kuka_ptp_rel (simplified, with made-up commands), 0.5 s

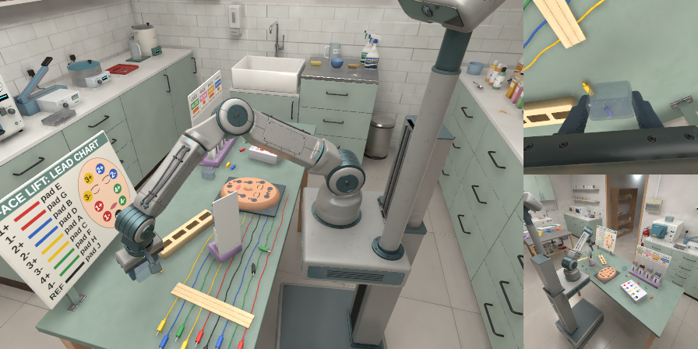R joints -7 55 41 81 -57 61 103, 621 279 100, 21 -16 -96, 61 79 0, 56. Torso joints 565. Base. Camera 217 810 831, 9 -81 -58, -99 -11 -1

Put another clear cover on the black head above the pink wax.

PTP_REL {A1 19.18, A2 -11.23, A3 4.10, A4 15.11, A5 1.45, A6 -6.78, A7 -13.10}
GRIP(46.4)
SET_torso({t1 -1.2})
